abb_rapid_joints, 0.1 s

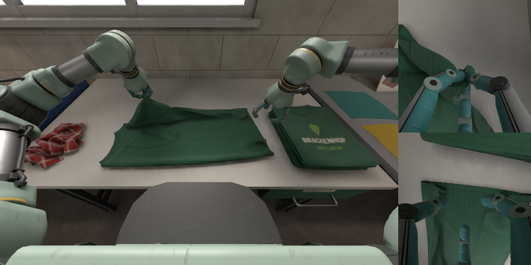R joints 122 49 -120 109 -109 83 52, 521 -273 936, 26 0 -97, -91 33 -24, 60, tips 0 -38 147, 33 19 147, -33 19 147. L joints 91 41 -75 98 104 -114 -78, 618 241 965, 47 8 -88, 87 15 47, 2, tips 0 9 147, 8 -3 147, -7 -3 147. Torso joints 265. Base. Head 0 49. Camera 104 0 1297, 66 0 -75, 0 -100 0
T_ROB_R: MoveAbsJ [121.7,49.1,-120.3,109.4,-109.1,82.8,52.3], vmax, fine, tool0;
T_ROB_R: g_MoveTo 60.0;
T_ROB_R: Set_thumb [0.0,-37.8,146.8];
T_ROB_R: Set_index [33.1,19.3,146.8];
T_ROB_R: Set_middle [-32.7,19.2,146.5];
T_ROB_L: MoveAbsJ [90.6,40.7,-74.8,98.3,104.4,-114.5,-78.3], vmax, fine, tool0;
T_ROB_L: g_MoveTo 1.5;
T_ROB_L: Set_thumb [0.0,9.4,147.0];
T_ROB_L: Set_index [8.3,-3.4,146.9];
T_ROB_L: Set_middle [-7.2,-3.3,147.3];
Set_torso [264.5];
Set_base [0.0,0.0,0.0];
Set_head [0.0,48.7];

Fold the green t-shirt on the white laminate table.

T_ROB_R: MoveAbsJ [121.7,49.0,-120.4,109.3,-109.0,82.8,52.2], vmax, fine, tool0;
T_ROB_R: g_MoveTo 60.3;
T_ROB_R: Set_thumb [0.0,-37.6,146.8];
T_ROB_R: Set_index [33.1,19.6,147.1];
T_ROB_R: Set_middle [-32.9,19.2,146.4];
T_ROB_L: MoveAbsJ [90.7,41.0,-74.9,99.0,104.4,-114.6,-77.8], vmax, fine, tool0;
T_ROB_L: g_MoveTo 49.4;
T_ROB_L: Set_thumb [0.0,-25.0,120.5];
T_ROB_L: Set_index [-31.9,18.8,105.6];
T_ROB_L: Set_middle [31.7,17.9,105.6];
Set_base [0.2,0.0,0.0];
